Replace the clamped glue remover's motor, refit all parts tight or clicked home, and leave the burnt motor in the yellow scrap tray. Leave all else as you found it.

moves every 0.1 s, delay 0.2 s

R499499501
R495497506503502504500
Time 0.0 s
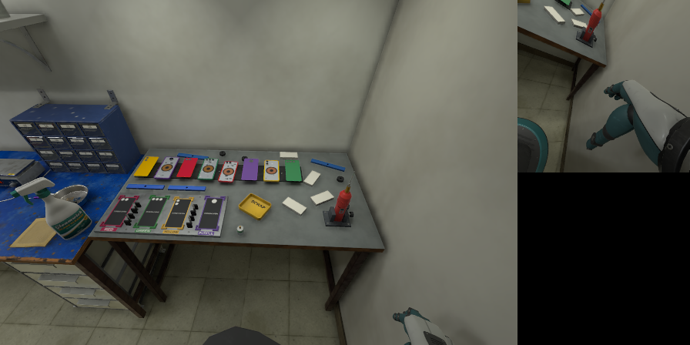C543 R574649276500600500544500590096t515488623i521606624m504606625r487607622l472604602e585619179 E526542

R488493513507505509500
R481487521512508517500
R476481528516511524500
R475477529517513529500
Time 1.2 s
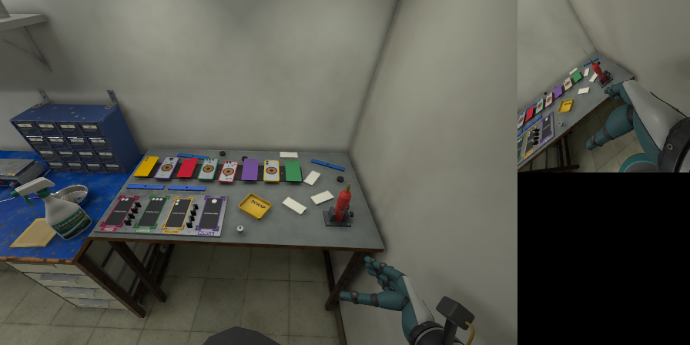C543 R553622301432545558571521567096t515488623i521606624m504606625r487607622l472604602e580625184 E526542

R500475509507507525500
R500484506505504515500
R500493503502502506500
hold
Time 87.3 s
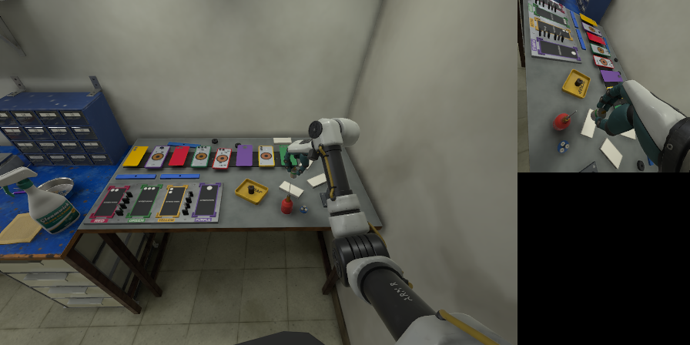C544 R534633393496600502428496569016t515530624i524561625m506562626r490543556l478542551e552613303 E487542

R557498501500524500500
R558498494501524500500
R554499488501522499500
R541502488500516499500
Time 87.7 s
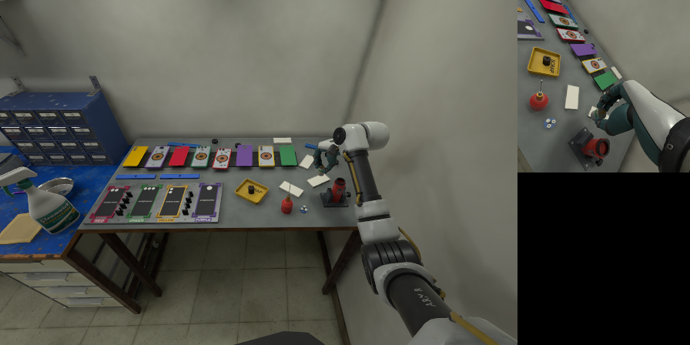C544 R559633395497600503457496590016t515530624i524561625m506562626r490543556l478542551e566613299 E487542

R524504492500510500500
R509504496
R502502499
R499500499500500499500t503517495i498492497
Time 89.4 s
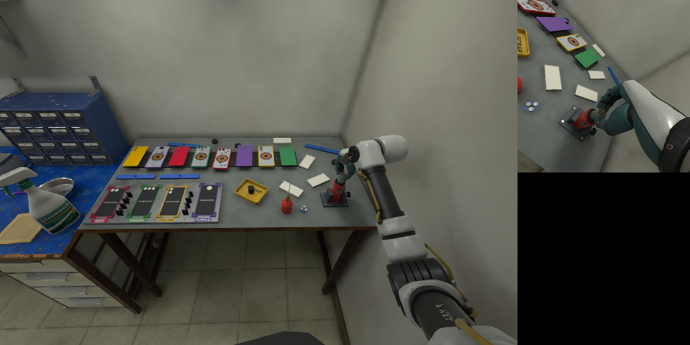C544 R574638392501600505477495597016t516530624i524561625m506562626r490543556l478542551e577615291 E487542

Rt501517495
Rt501521493i498491497m499490495
Rt502530488i498486495m499486493
Rt503531487i498485494m499485492
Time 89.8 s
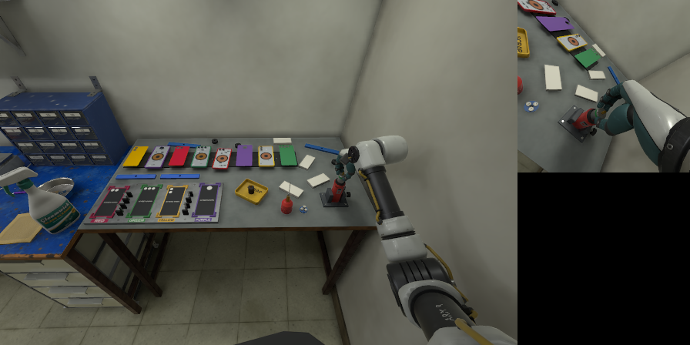C544 R574638392501600505477495597016t516530624i524561625m506562626r490543556l478542551e577615291 E487542

R499503499t503532487i498485494m500485493
R499506499i497485494
R499508499
R499510499
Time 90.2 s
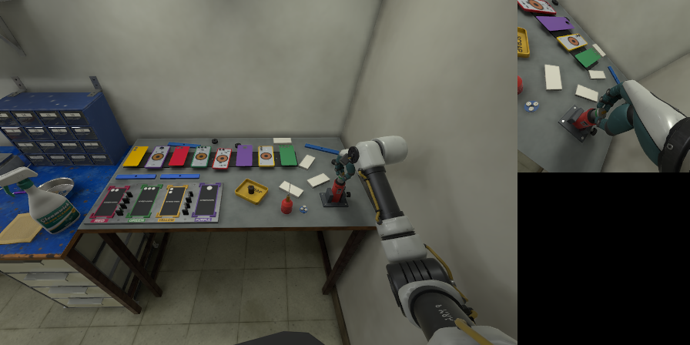C544 R574638392501600505477495597015t515531624i524560625m506561625r490543556l478542551e577616291 E487542

R499512499
R499512499
R499514499
R499516499
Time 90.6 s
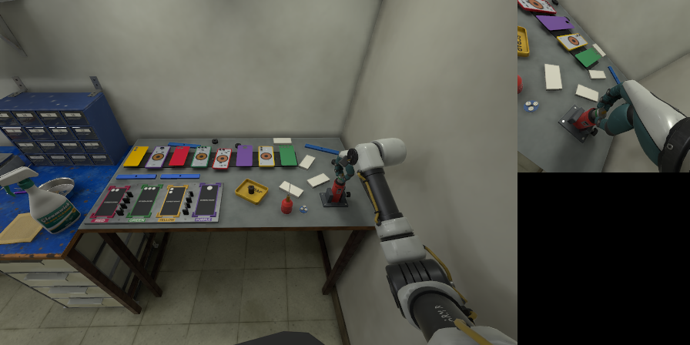C544 R574639393501600506477494597015t515530624i524560625m507561625r490543556l478542551e577616291 E487542

R499516499
R499515499
R499514499498500500500
hold
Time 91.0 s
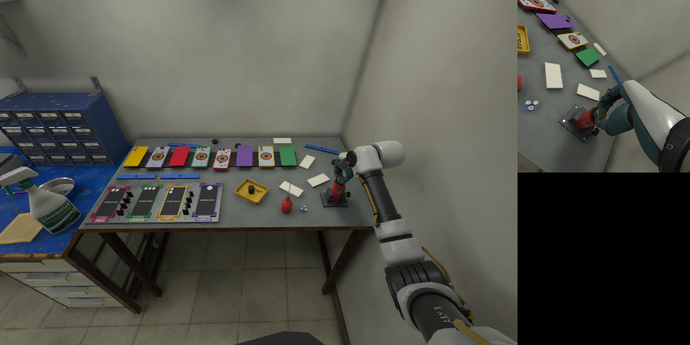C544 R574641393501600506477494597015t515530624i524560625m507561625r490543556l478542551e577617291 E487542

hold
R500508499
R500502499
R499499499
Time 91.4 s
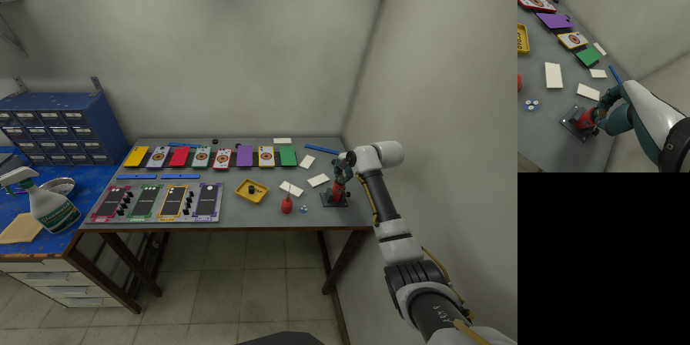C544 R574642393502600506477494597015t515530624i524560625m507561625r490543556l478542551e577617291 E487542

R499497499
hold
hold
hold
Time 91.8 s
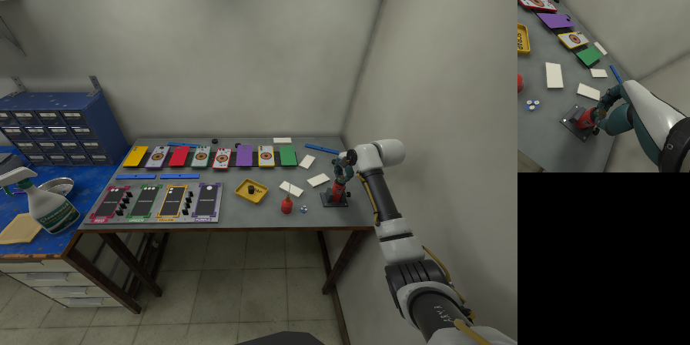C544 R574641392501600504477496597015t515530624i524560625m507561625r490543556l478542551e577616290 E487542

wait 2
Rt502517495i499493498m499492497
Rt500499500i500499500m500499500
Rt500498500i500502500m500502500
Rt500496500i500504500m500504500
Rt500492500i500510500m500509500r500499502l500499501
Ri500510500m500509500r500498504l500500503
Rt500496500i500506500m500505500r500499503l501498505
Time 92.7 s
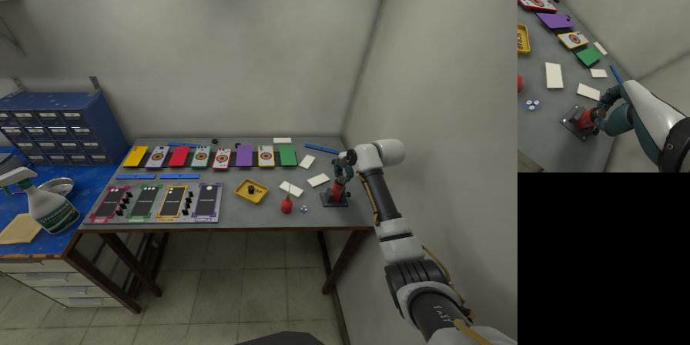C544 R574641392501600504477496597021t515527625i524563625m507564625r490543556l478542551e576616290 E487542

Rt500500499r500499506l500499503
Rt500501500l501498504
Rr500499505
Rr500500502l501499503
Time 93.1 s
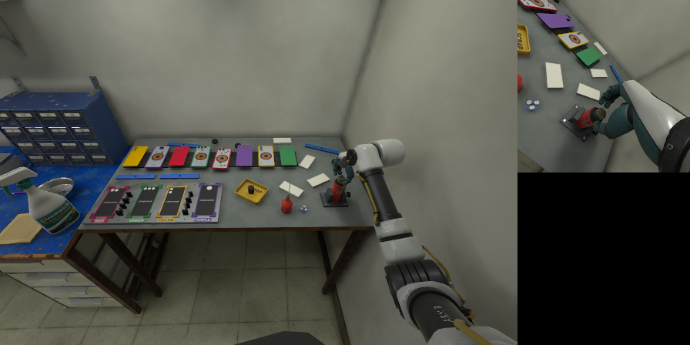C544 R574641392501600504477496597035t515521624i524571625m507572625r490541561l478540556e576616290 E487542

Rr500500502
hold
R499493499
R500485499
R500483499
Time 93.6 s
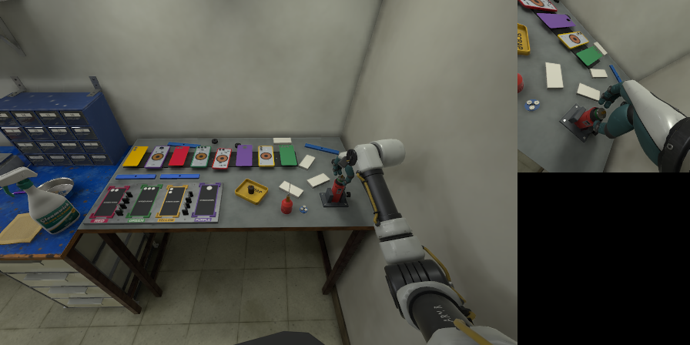C544 R574641392501600504477496597034t515522625i524571625m507572625r490540566l479539559e576616290 E487542

R499489498
hold
hold
hold
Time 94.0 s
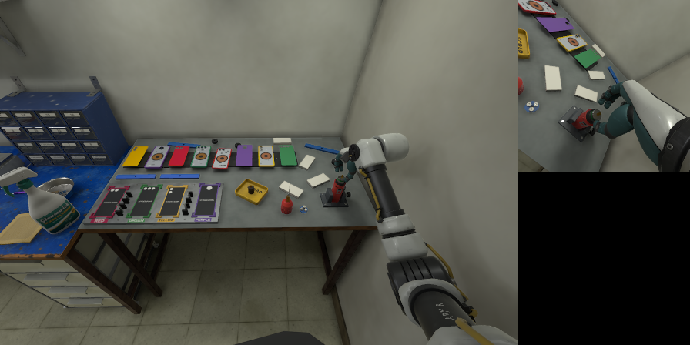C544 R574636392501600504477496597034t515522625i524571625m507572625r490540566l479539559e577615291 E487542

Rt500499500i500502501m500499500
Rt500492501i498510502m499492496
Rt500480502i496522502m498476477
Rt500471500i494528499m499475462
Rt500474497i496523497m499484461
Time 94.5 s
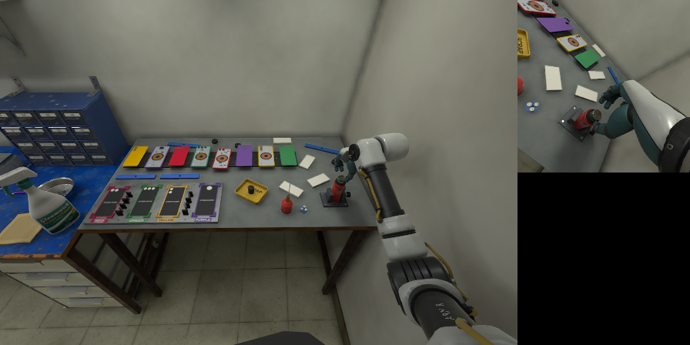C544 R574636392501600504477496597039t515518625i523578627m506566622r490540566l479539559e577615291 E487542

Rm500494476
Ri496505498m501499487
Rm501499494
Rm501500496
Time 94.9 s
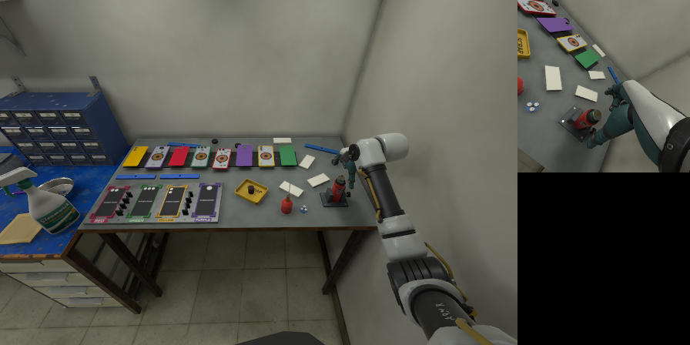C544 R574636392501600504477496597070t515489623i518605624m505543580r490540566l479539559e577615291 E487542

R498495499t500511502i499488502
R495489497
R481488492t500513501i500487501
R461492484499500500500t500510496i500489492
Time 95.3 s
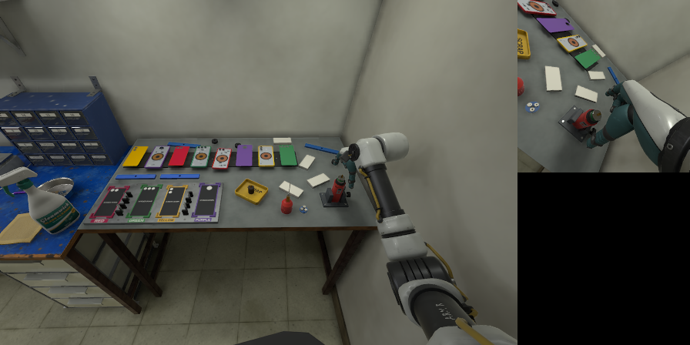C544 R573636392501600504477496597062t515493624i515599625m506543574r490540566l479539559e577615291 E487542

R446501479498500501500t500509492i500490488
R445509479t500510486i501489483
R454524482499500501500t501510486i502490489
R470542488499500501500t501510491i501498497
